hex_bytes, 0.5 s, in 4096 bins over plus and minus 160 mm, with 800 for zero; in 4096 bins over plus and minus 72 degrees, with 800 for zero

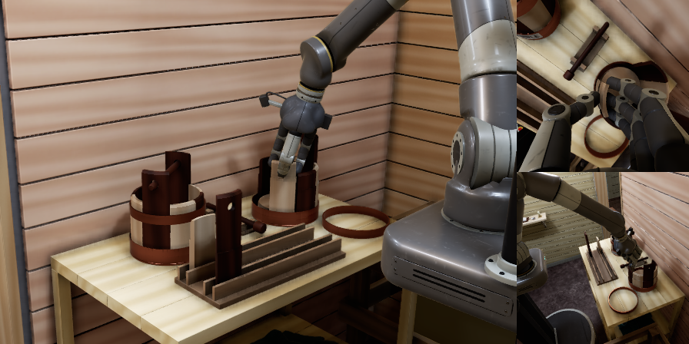R 73 481 1521, -25 95 16, 19 -11 97, 2, tips 0 -15 175, 30 14 178, 0 11 178, -30 15 178. Base. Camera 630, 1 31 95, 100 -2 0

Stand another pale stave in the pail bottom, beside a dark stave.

7C77DD8858048027F1FFF800800800800800800800800800800800800800800800
